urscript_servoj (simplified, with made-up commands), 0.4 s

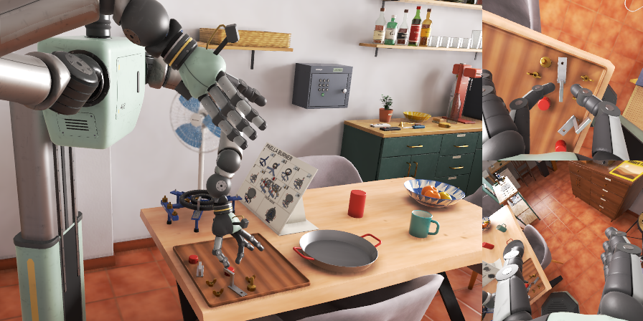R joints 52 105 -16 131 -65 4 -130, 496 -412 641, 79 9 -60, -4 -98 -19, 126, tips 0 -75 145, 23 74 147, 0 74 147, -23 74 147. L joints 76 25 -124 106 -34 -33 -156, 436 37 97, 25 -24 -94, -70 -72 0, 24, tips 0 22 145, 23 -102 129, 0 -20 146, -23 -101 130. Torso joints 887. Base. Camera 538 -1171 789, -7 95 -29, 99 10 6
right: servoj([0.9127, 1.8246, -0.2819, 2.2928, -1.1299, 0.0732, -2.2742])
right: rq_move(0)
right: set_thumb([0.000, -0.075, 0.145])
right: set_index([0.023, 0.074, 0.147])
right: set_middle([0.000, 0.074, 0.147])
right: set_ring([-0.023, 0.074, 0.147])
left: servoj([1.3241, 0.4304, -2.1596, 1.8521, -0.5962, -0.5777, -2.7172])
left: rq_move(206)
left: set_thumb([0.000, 0.022, 0.145])
left: set_index([0.023, -0.102, 0.129])
left: set_middle([0.000, -0.020, 0.146])
left: set_ring([-0.023, -0.101, 0.130])
set_torso([0.887])
set_base([0.000, 0.000, 0.0000])

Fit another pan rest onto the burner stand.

right: servoj([0.9134, 1.8250, -0.2832, 2.2923, -1.1292, 0.0733, -2.2748])
left: servoj([1.2602, 0.4118, -2.1856, 1.7651, -0.5109, -0.5707, -2.7736])
left: rq_move(205)
left: set_thumb([0.000, 0.023, 0.144])
left: set_index([0.023, -0.103, 0.129])
left: set_middle([0.000, -0.021, 0.146])
left: set_ring([-0.023, -0.103, 0.130])
set_base([0.000, 0.000, -0.0002])
